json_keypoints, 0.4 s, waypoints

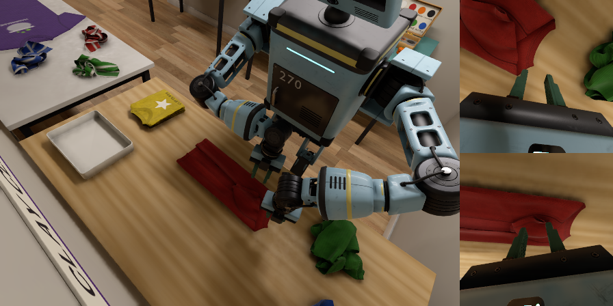R 344 63 94, 19 3 -98, -33 94 -3, 36. L 431 197 97, -12 -3 -99, -32 95 1, 33. Base. Camera 831 268 844, -51 -37 -78, -68 73 10
{"right": {"points": [321.2, 59.1, 212.0, 353.6, 36.5, 95.3, 335.2, 89.4, 93.4]}, "left": {"points": [445.9, 200.9, 216.1, 422.5, 222.7, 97.4, 439.6, 172.1, 96.7]}, "base": [0.0, 0.0, 0.000]}

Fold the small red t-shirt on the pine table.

{"right": {"points": [305.5, 119.1, 200.0, 333.9, 91.1, 83.4, 333.3, 147.1, 83.2]}, "left": {"points": [482.9, 183.9, 204.4, 465.5, 210.7, 85.3, 465.4, 154.3, 86.0]}, "base": [-0.1, -0.1, 0.000]}
